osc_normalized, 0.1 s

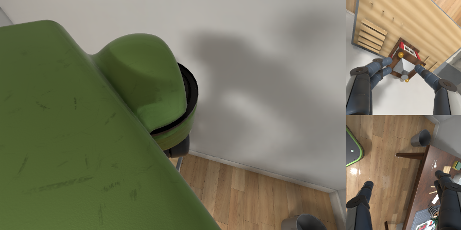R 339 -316 111, 40 -15 -90, 85 -31 43, 126, tips 0 -75 146, 12 74 147, -12 74 147. L 110 697 341, 1 18 -98, -97 24 3, 47, tips 0 33 145, 12 -32 146, -12 -32 147. Base. Head 68 55. Camera 59 69 998, 22 54 -82, 93 -38 0

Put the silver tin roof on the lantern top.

done
